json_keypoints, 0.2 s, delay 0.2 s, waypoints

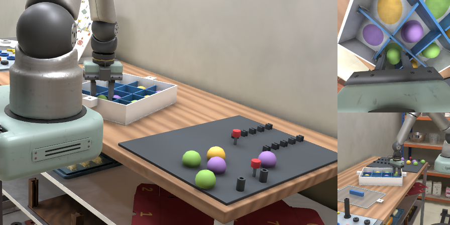R 397 309 38, 0 0 -100, 90 -44 0, 39. Base. Camera -456 -892 499, 65 69 -31, 74 -66 8
{"arm": {"points": [397.3, 309.2, 158.4, 370.7, 322.1, 38.4, 423.8, 296.4, 38.4]}, "base": [0.0, 0.0, 0.000]}

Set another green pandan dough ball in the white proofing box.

{"arm": {"points": [397.5, 309.8, 142.4, 366.8, 324.3, 22.4, 427.7, 294.2, 22.4]}, "base": [0.0, 0.1, 0.000]}
